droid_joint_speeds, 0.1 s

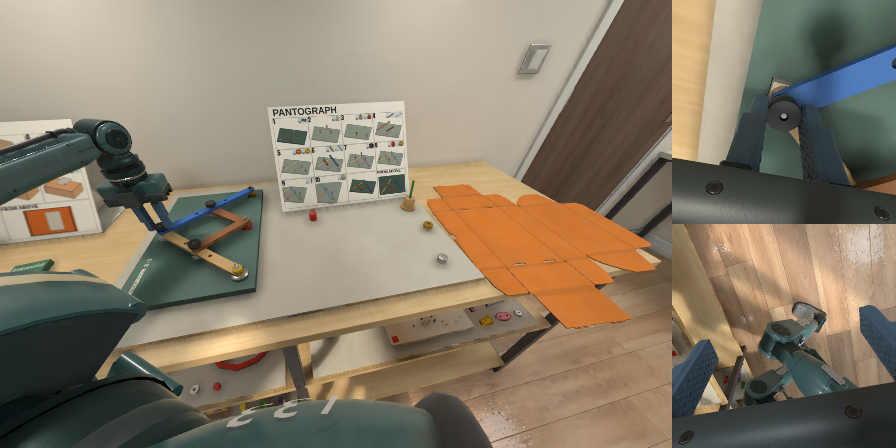R joints 83 109 -69 131 -79 99 -100, 247 -431 112, 0 0 -100, -84 -55 0, 110. L joints 78 97 -75 88 91 -93 30, 328 604 71, 1 0 -100, 63 -78 0, 25. Torso joints 295. Base. Camera 108 34 415, 72 31 -62, 40 -92 0

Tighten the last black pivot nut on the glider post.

[0.00, 0.00, 0.00, 0.00, 0.00, 0.00, 0.00, 0.00, -0.11, -0.03, 0.10, -0.05, 0.03, -0.04, -2.18, 0.86, 0.000, 0.000, 0.000, 0.00]
